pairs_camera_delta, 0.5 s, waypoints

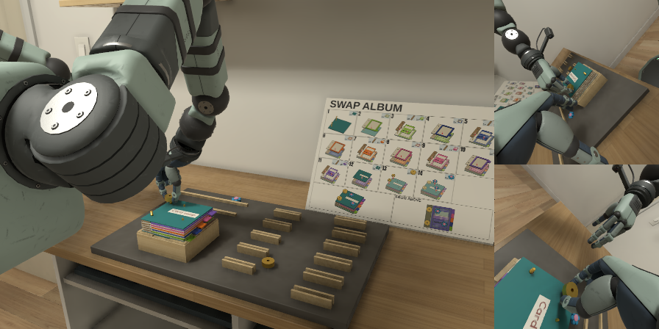R -170 70 920, 3 95 32, -73 -20 65, 10, tips 13 23 104, 13 55 105, 6 38 53, -8 35 47. L -303 19 980, 4 94 33, -88 -12 46, 81, tips 13 11 103, 20 -89 104, 5 -89 105, -8 -34 55. Base. Camera 470, -3 -94 -33

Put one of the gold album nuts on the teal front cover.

R: position x=+0 y=+4 z=+2 grip=-10 thumb thumb_x=+1 thumb_y=+11 thumb_z=-3 index index_x=+1 index_y=-10 index_z=-3 middle middle_x=+0 middle_y=+0 middle_z=+0 ring ring_x=+0 ring_y=+0 ring_z=+0 | L: thumb thumb_x=+0 thumb_y=+0 thumb_z=+0 index index_x=+0 index_y=+0 index_z=+0 middle middle_x=+0 middle_y=-1 middle_z=+0 ring ring_x=+0 ring_y=+0 ring_z=+0 | base forward=+0 left=+0 turn_left=+0.0
